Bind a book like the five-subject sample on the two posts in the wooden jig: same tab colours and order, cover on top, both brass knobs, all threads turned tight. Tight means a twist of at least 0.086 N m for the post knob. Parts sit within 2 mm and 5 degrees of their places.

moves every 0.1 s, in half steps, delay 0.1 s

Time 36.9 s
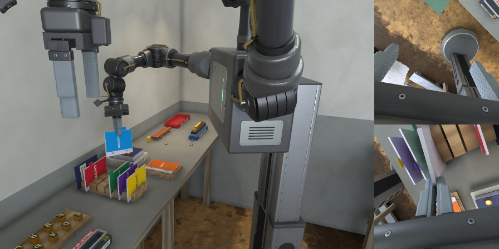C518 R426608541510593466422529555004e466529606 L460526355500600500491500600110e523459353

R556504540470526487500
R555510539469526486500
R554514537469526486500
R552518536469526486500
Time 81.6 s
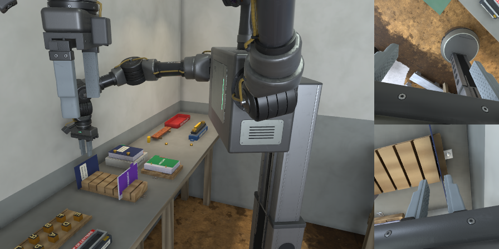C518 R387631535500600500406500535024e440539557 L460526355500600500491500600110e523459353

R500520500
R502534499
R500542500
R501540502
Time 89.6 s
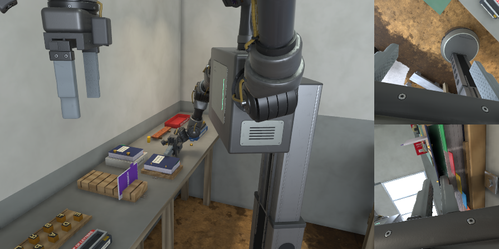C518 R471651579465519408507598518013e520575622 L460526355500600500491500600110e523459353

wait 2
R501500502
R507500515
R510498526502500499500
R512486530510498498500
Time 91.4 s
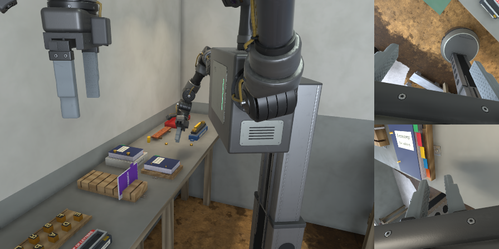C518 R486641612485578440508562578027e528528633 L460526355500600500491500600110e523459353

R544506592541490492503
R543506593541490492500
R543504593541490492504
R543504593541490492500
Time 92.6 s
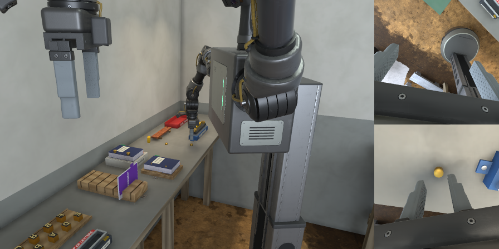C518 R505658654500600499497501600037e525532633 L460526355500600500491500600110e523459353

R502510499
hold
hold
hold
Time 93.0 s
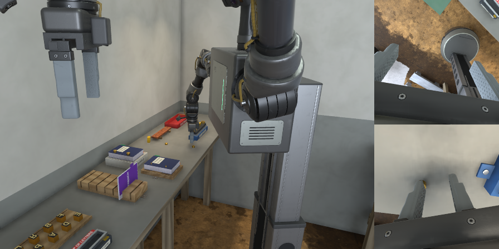C518 R505660654500600500496500600037e524534633 L460526355500600500491500600110e523459353

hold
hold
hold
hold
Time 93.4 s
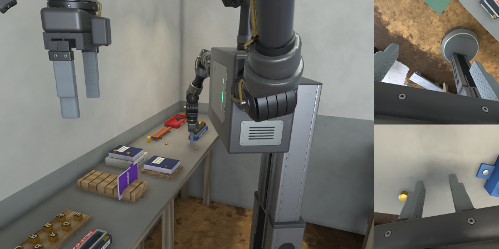C518 R505660654500600500496500600037e524534633 L460526355500600500491500600110e523459353

R504498489
R510498478
R517500461
R522500448
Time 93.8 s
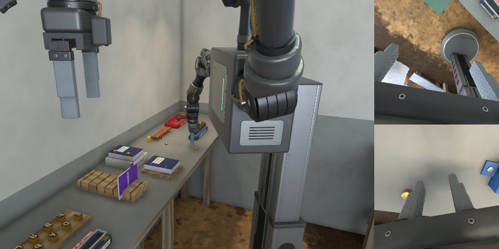C518 R507660651500600500496500600037e525532633 L460526355500600500491500600110e523459353

R523500441
R523498441
R520500453
R515500467
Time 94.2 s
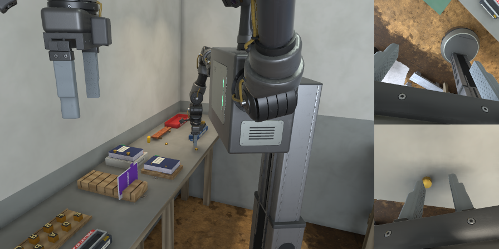C518 R512660640500600500496500600037e526529633 L460526355500600500491500600110e523459353

R508500483
hold
hold
R499512498
R499524498
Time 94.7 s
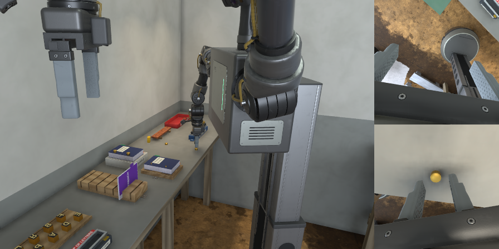C518 R513660638500600500496500600037e526529633 L460526355500600500491500600110e523459353

R499532498
R499528498
R499520498
hold
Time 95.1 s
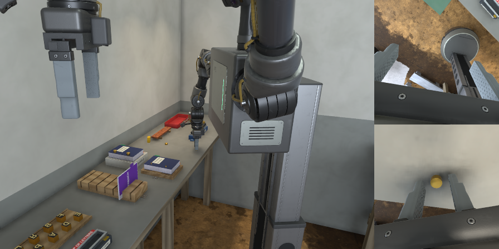C518 R512666637500600500496500600037e525534633 L460526355500600500491500600110e523459353

hold
R500498500501500502463
hold
hold
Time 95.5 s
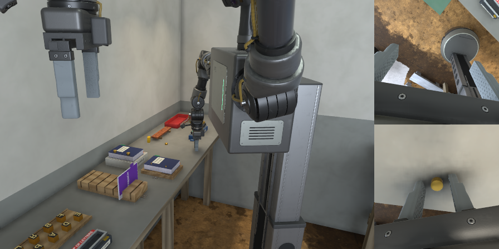C518 R512666637500600500496500600037e525535633 L460526355500600500491500600110e523459353

hold
hold
hold
R501498497
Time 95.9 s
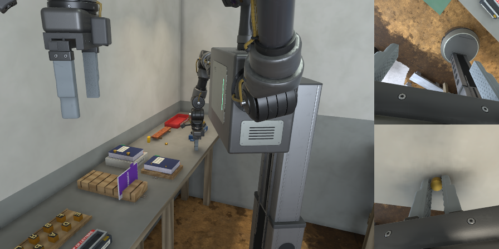C518 R512666637500600500496500600017e525534633 L460526355500600500491500600110e523459353

R502488499
R500476500
R498466501
R500468500
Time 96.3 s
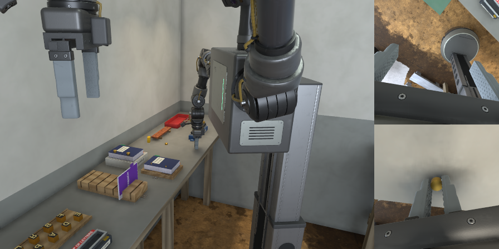C518 R512662637500600500496500600017e526531633 L460526355500600500491500600110e523459353

R500478500
hold
hold
R500500500
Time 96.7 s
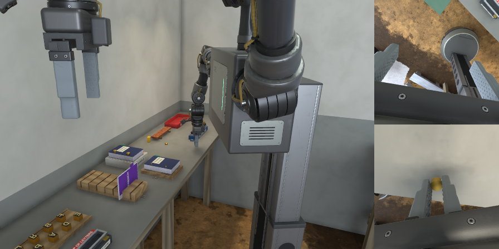C518 R512659637500600500496500600017e527528633 L460526355500600500491500600110e523459353

hold
R498492496
R497478493500496500500
R490456487500490500500
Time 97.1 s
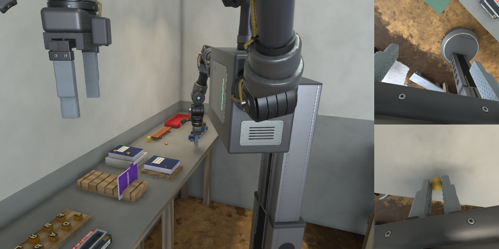C518 R512658637500600500495500600017e527527633 L460526355500600500491500600110e523459353

R485432481500484500500
R473424464499478498500
R456432443499472498500
R442456426500468500500
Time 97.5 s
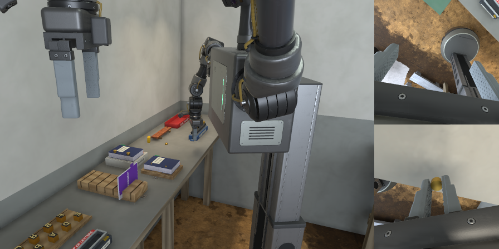C518 R507645630500600500481500598017e530517632 L460526355500600500491500600110e523459353

R431480417500466500500
R427496413500466500500
R426502411500466500500
R428500410500466500500
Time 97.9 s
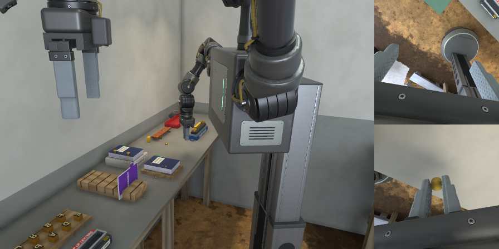C518 R494642613500600500459500591017e526523632 L460526355500600500491500600110e523459353

R431500411500466500500
R429500407500466500500
R430500409500466500500
R428500410499466498500
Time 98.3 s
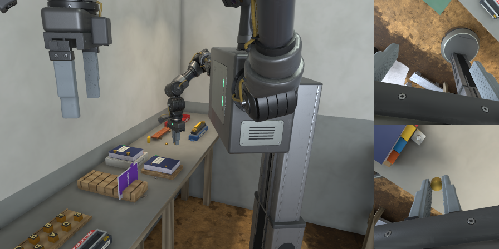C518 R480642595500600500439500579017e517539632 L460526355500600500491500600110e523459353

R427502413499466498500
R428502410500466500500e409586460
R430502409500466500500e397562453
R431502413500468500500e395540449
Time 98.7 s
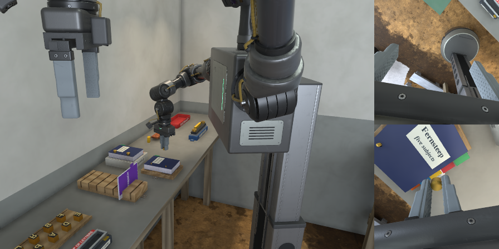C518 R466642578500600500423500563017e500556624 L460526355500600500491500600110e523459353

R434506418500470500500e398524446
R448512434500474500500e418516452
R464518455500480500500e442506465
R482518475500464500500e463490482
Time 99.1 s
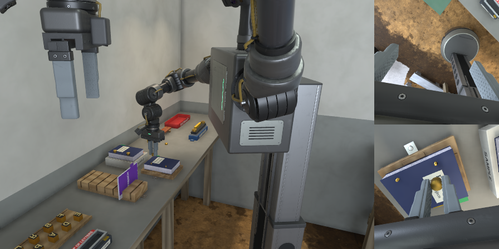C518 R456644565501600500413500549017e483559615 L459527355500600500491500600110e523459353

R493510490501430502500e469468490
R500502500501400502500e479462498
R503498501500388500500
R502498499499384498500
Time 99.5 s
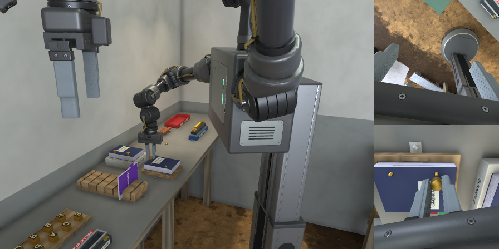C518 R455646563500600500400500492017e479554614 L460526355500600500491500600110e523459353

R500500500499384498500
R499500503500384500500
R501500502500384500500
R502500499500384500500e495492498
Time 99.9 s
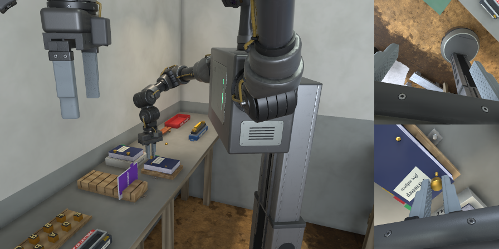C518 R455646563500600500434500425017e479554614 L460526355500600500491500600110e523459353

R502500499500384500500
R500498500500384500500
R500500500498382501500
R500500500498384501500
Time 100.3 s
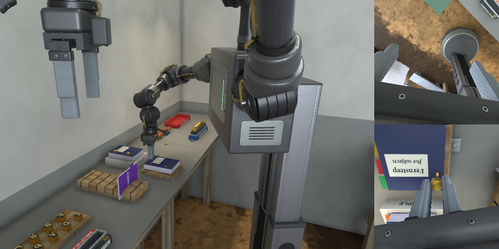C518 R455646563500600500507500400017e478553614 L460526355500600500491500600110e523459353

R500500500500384500500
R500498500500384500500e495492498
R500500500500384500500
R500500500500384500500
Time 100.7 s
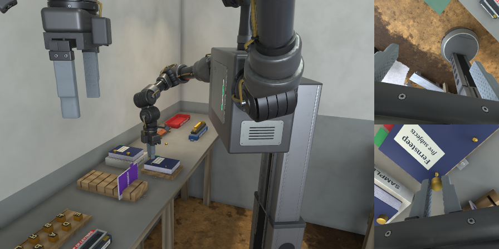C518 R455646563500600500575500434017e478552613 L460526355500600500491500600110e523459353

R500500500500384500500
R500498500500382500500
R500500500500384500500e496490500
R500500500500384500500
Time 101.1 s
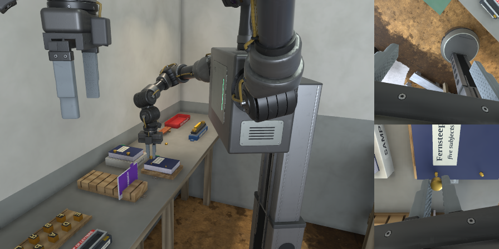C518 R455646563500600500600500497017e478552613 L460526355500600500491500600110e523459353

R500500500500382500500
R500500500500406500500
R500500500500448500500
hold
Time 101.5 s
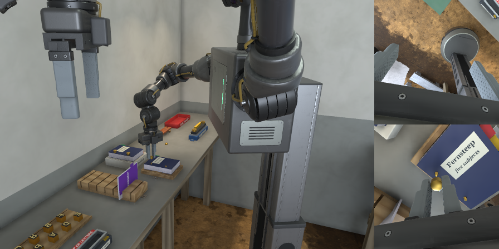C518 R455646563500600500578500563017e477550613 L460526355500600500491500600110e523459353

hold
hold
R500502500
R500506500
R500510500
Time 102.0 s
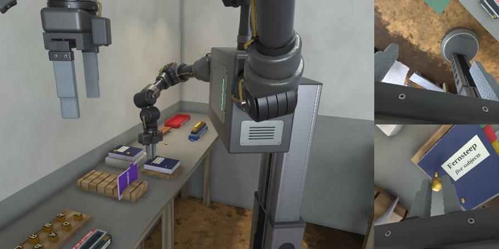C518 R455646563500600500577500564017e477551613 L460526355500600500491500600110e523459353

R500512500
R500512500
R500512500
R500512500
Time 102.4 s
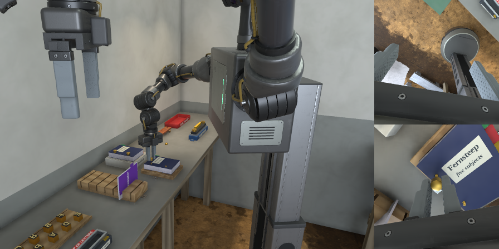C518 R455649563500600500577500564017e477552613 L460526355500600500491500600110e523459353

R500512500
R500512500
R500512500
R500512500
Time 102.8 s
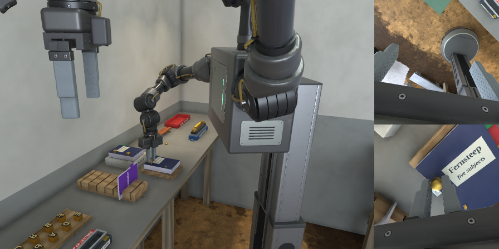C518 R455651563500600500577500564017e477553612 L460526355500600500491500600110e523459353

R500512500
R500510500
hold
R500500500
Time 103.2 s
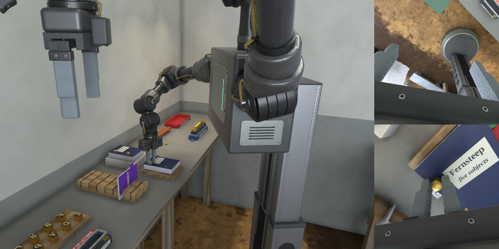C518 R455653563500600500577500564017e477554612 L460526355500600500491500600110e523459353

hold
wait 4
R500500500500544500500
R500502500500590500500
R500502500500620500500
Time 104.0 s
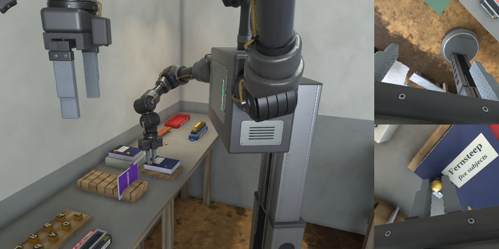C518 R455653563500600500591500541017e477555612 L460526355500600500491500600110e523459353

R500502500500622500500
R500502500500620500500
R500502500500622500500
R500502500500620500500e503504501
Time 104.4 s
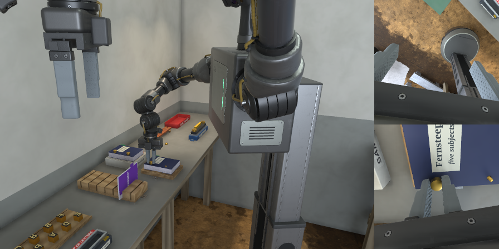C518 R455653563500600500592500461017e478557612 L460526355500600500491500600110e523459353

R500502500500620500500
R500502500500622500500
R500502500500622500500
R498502501500622500500e502504499
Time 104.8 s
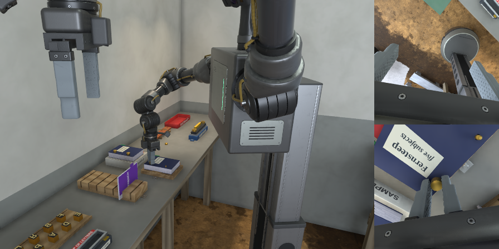C518 R455653563500600500544500410017e479557613 L460526355500600500491500600110e523459353

R498502501500622500500
R498502501500622500500
R498502501501622502500
R498502501501620502500
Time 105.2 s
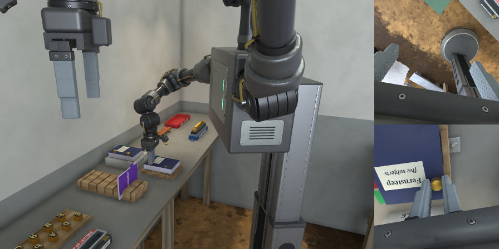C518 R455653563500600500456500410017e480559613 L460526355500600500491500600110e523459353

R498502501500622500500e500502500
R498502501500622500500
R499502503500622500500
R499502503500620500500
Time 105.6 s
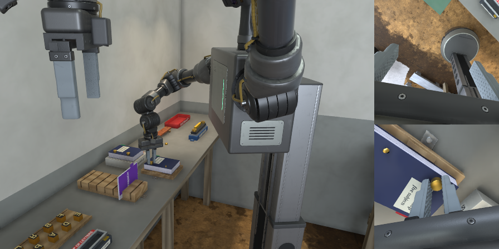C518 R455653563500600500404500471017e480559613 L460526355500600500491500600110e523459353

R499502503500622500500
R499502503500620500500
R499502503500622500500
R501502502500622500500e503502501
